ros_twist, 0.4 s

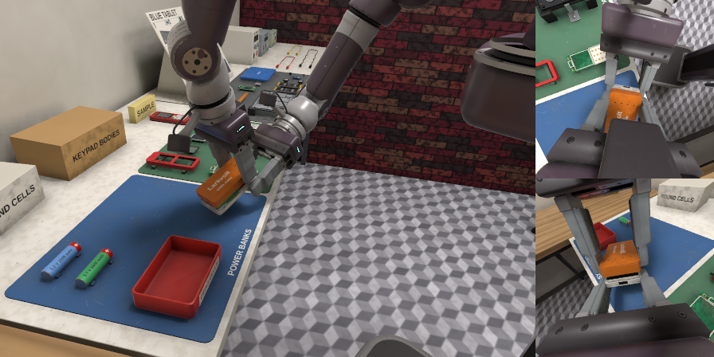R 423 264 50, -1 86 -51, 100 1 0, 51. L 423 284 88, 0 -37 -93, -100 -2 0, 51. Base. Camera 16 665 395, 57 -65 -51, -73 -68 6

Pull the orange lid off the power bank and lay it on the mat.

right_twist: {linear: {x: 0.000, y: 0.000, z: 0.000}, angular: {x: 0.00, y: 0.00, z: 0.00}}
right_gripper: {position: 0.041}
left_twist: {linear: {x: 0.001, y: 0.012, z: 0.026}, angular: {x: 0.00, y: 0.00, z: 0.00}}
left_gripper: {position: 0.041}
cmd_vel: {linear: {x: 0.000, y: 0.000}, angular: {z: 0.000}}
